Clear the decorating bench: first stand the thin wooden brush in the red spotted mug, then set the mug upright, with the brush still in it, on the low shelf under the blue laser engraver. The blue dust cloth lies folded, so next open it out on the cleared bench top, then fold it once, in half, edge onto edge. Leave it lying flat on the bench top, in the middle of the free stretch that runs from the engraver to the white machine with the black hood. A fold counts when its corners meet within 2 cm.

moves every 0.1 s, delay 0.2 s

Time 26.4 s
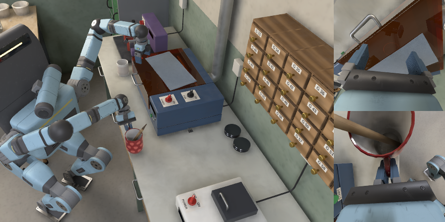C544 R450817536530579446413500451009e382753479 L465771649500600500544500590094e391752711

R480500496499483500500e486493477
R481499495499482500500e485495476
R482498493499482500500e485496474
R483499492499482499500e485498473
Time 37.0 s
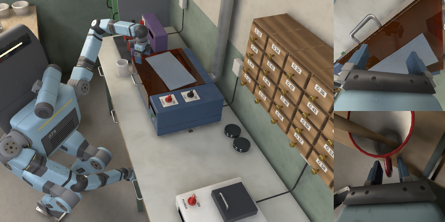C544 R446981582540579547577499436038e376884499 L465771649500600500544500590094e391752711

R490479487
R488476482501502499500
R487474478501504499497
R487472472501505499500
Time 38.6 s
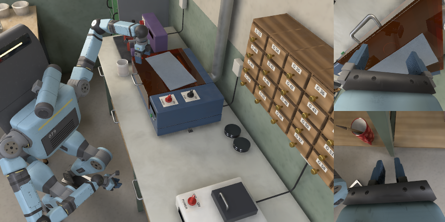C544 R425933530562571534549500413026e338883435 L465771649500600500544500590094e391752711

R499499497
hold
hold
hold
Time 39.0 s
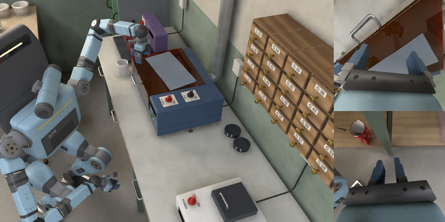C544 R424931528562570534548500412026e335884434 L465771649500600500544500590094e391752711

R500497500 L500498500
R500493500e500493500 L500494500e500493500
R500489500e500488501 L500489500e500488501
R500486501e500485501 L500485500e500485501
R500482500e500482500 L500482500e500482500
R500478500e501479499 L500478500e500479499
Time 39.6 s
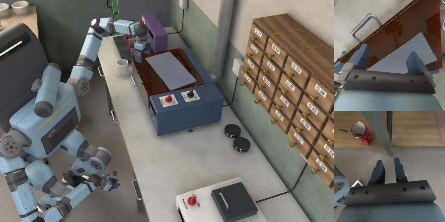C544 R424927528562570534548500412026e335879434 L465767649500600500544500590094e391747711

R500474500e501478499 L500474500e500477498
R500476500e500479499 L500476500e500478499
R500480500e500480500 L500480500e500480500
R500481500e500481500 L500481500e500481500
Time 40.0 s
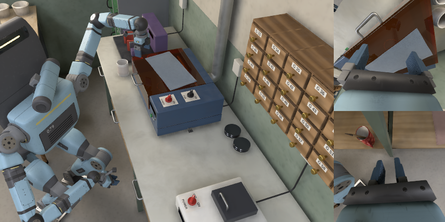C544 R424917528562570534547500412026e335870433 L465757649500600500544500590094e391737710

R500482500e500481500 L500482500e500481500
R500481500e500481500 L500481500e500481500
R500481500e500481501 L500481500e500481500
R500480500e500480500 L500480500e500480500
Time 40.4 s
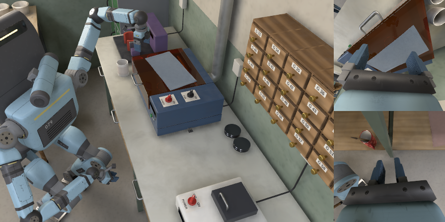C544 R424908528562570534548500412026e335861433 L465748649500600500544500590094e391729710

R500481500e500480500 L500481500e500480500
R500481500e500481501 L500481500e500481501
R500480501e500480500 L500480500e500480500
R500480501e500480500 L500480500e500480500
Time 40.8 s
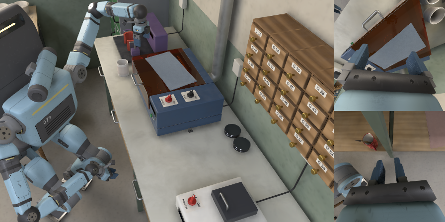C544 R424900528562570534548500412026e335852433 L465739649500600500544500590094e391720710

R500480500e500480500 L500480500e500480500
R500481500e500480500 L500481500e500481500
R500480500e500480500 L500480500e500480500
R500479500e500480500 L500480500e500480500
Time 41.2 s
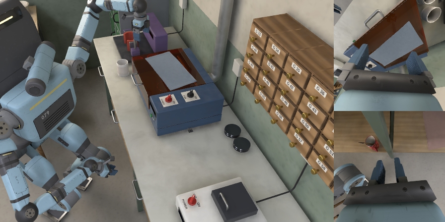C544 R424890528562570534548500412026e335843433 L465730649500600500544500590094e391711710

R500481500e500480500 L500481500e500481500
R500482500e500481500 L500482500e500481500
R500481500e500481500 L500482500e500481500
R500480500e500481500 L500480500e500481500
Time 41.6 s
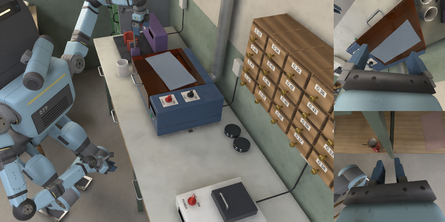C544 R424882528562570534548500412026e335834433 L465722649500600500544500590094e391702710

R500481500e500481500 L500480500e500481500
R500482500e500481500 L500481500e500481500
R500481500e500481500 L500482500e500481500
R500481500e500481500 L500481500e500481500
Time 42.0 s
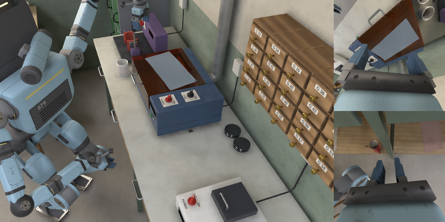C544 R424873528562570534548500412026e335826433 L465713649500600500544500590094e391694710

R500483500e499481501 L500483500e500482501
R500487500e499482502 L500487500e501483502
R500492500e499488501 L500492500e501489502
R500496500 L500496500
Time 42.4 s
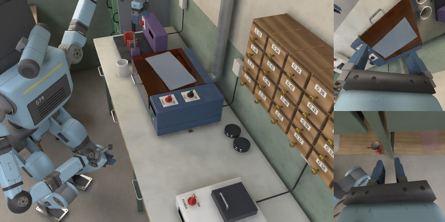C544 R424865528562570534548500412026e335818434 L465705649500600500544500590094e391686711

hold
hold
hold
hold
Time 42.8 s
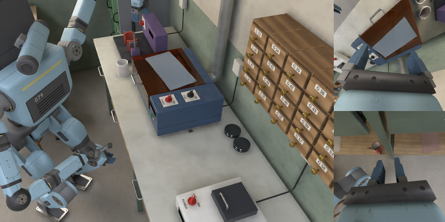C544 R424864529562570534548500412026e335816434 L465704649500600500544500590094e391685711

R500490500 L503502499500503499500
R500479501 L506505497501507499495
R500465502 L509510495502512498500
R501454503500501500500e513484492 L512514493503516497492
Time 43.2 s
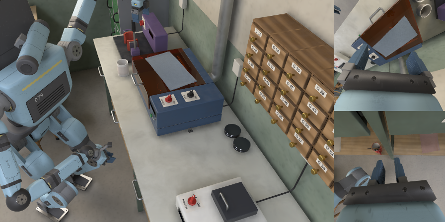C544 R424859529562570534547500412026e336815433 L466705648501600501549499587093e393685711

R501448503e517481492 L513515493502517496500
R501447504e517482493 L514515492502518496496
R500447504499500500500e518482495 L514514492503518497500
R500447503499501500500e519481496 L513514492503518497496
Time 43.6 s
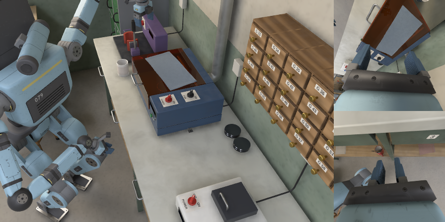C544 R424837530563570533547500412026e342808430 L472711645507600503570493571081e398688710

R501447503e520480497 L513515492502518496500
R501447504e522478498 L514515492502518496496
R503448504500501501500e524477500 L514515492502517496500
R505450505e525478503 L513515492503517496496
